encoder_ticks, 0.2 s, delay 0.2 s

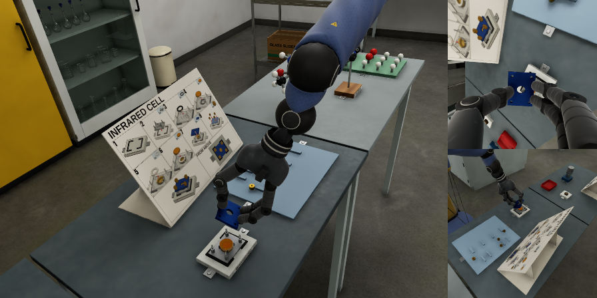R joints 109 8 -111 100 -54 -13 -15, 812 218 110, 44 27 -86, -83 -23 -50, 32, tips 0 -28 176, 15 27 178, -15 26 178. Torso joints 622. Camera 491 718 684, 46 -69 -57, -86 -49 -10
3284,2136,786,3189,1436,1906,1874,32,0,-28,176,15,27,178,-15,26,178,622

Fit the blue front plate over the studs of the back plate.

3241,1997,818,2896,1252,2221,1978,17,0,-13,171,15,16,174,-15,14,175,622
